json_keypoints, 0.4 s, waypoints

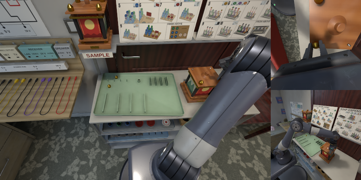R 454 -378 199, 0 0 -100, 93 37 0, 24. Base. Camera 16 148 691, 62 -3 -78, -6 -100 0
{"arm": {"points": [454.1, -378.4, 318.5, 433.7, -386.3, 198.5, 474.5, -370.1, 198.6]}, "base": [0.0, 0.0, 0.000]}

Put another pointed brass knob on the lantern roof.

{"arm": {"points": [454.6, -379.5, 316.4, 444.7, -379.1, 196.4, 464.9, -379.4, 196.4]}, "base": [-0.1, -0.1, 0.000]}
